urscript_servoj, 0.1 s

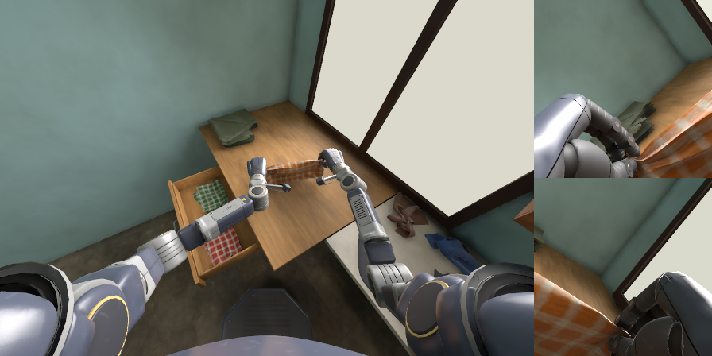R joints 41 28 -45 65 61 -15 -43, 683 -251 907, 61 10 -79, 78 14 62, 0, tips 16 40 124, 20 53 126, 2 48 125, -13 47 122, -28 49 109. L joints 14 35 -73 70 -43 -54 88, 636 27 905, 61 4 -79, -79 -5 -61, 0, tips 15 -40 123, 24 -51 125, 6 -52 124, -10 -43 56, -22 -41 51. Torso joints 653. Base. Head 0 52. Camera 109 -1 1507, 61 0 -79, 0 -100 0
servoj([0.7080, 0.4917, -0.7826, 1.1399, 1.0643, -0.2635, -0.7585]) # right
rq_move(255) # right
set_thumb([0.016, 0.040, 0.124]) # right
set_index([0.020, 0.053, 0.126]) # right
set_middle([0.002, 0.048, 0.125]) # right
set_ring([-0.013, 0.047, 0.122]) # right
set_little([-0.028, 0.049, 0.109]) # right
servoj([0.2448, 0.6090, -1.2821, 1.2149, -0.7514, -0.9389, 1.5424]) # left
rq_move(255) # left
set_thumb([0.015, -0.040, 0.123]) # left
set_index([0.024, -0.051, 0.125]) # left
set_middle([0.006, -0.052, 0.124]) # left
set_ring([-0.010, -0.043, 0.056]) # left
set_little([-0.022, -0.041, 0.051]) # left
set_torso([0.653])
set_base([0.000, 0.000, 0.0000])
set_head([0.0012, 0.9060])

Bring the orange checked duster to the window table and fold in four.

servoj([0.7253, 0.5291, -0.8610, 1.0886, 1.3005, -0.1891, -0.9324]) # right
set_thumb([0.020, 0.077, 0.103]) # right
set_index([0.019, 0.031, 0.116]) # right
set_middle([0.005, 0.038, 0.119]) # right
servoj([0.2337, 0.6175, -1.2801, 1.1772, -0.8032, -0.9206, 1.5989]) # left
set_thumb([0.020, -0.073, 0.105]) # left
set_index([0.019, -0.033, 0.116]) # left
set_middle([0.005, -0.036, 0.115]) # left
set_little([-0.022, -0.041, 0.052]) # left
set_base([0.000, 0.000, 0.0001])
